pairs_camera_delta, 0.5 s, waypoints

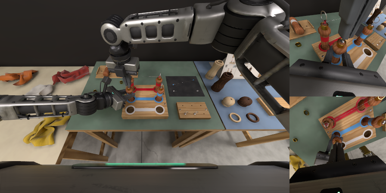R -75 -60 436, 4 58 81, 98 15 -16, 2. L -74 -18 500, 64 -23 74, 69 59 -41, 27. Base. Head 0 55. Camera 488, 0 -57 -82

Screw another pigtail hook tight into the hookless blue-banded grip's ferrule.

R: position x=+1 y=+1 z=+3 rotation rx=+0.0 ry=+1.0 rz=+1.5 grip=-2 | L: position x=+0 y=+0 z=+0 rotation rx=+0.1 ry=-0.9 rz=-1.1 grip=+22 | base forward=+0 left=+0 turn_left=+0.0
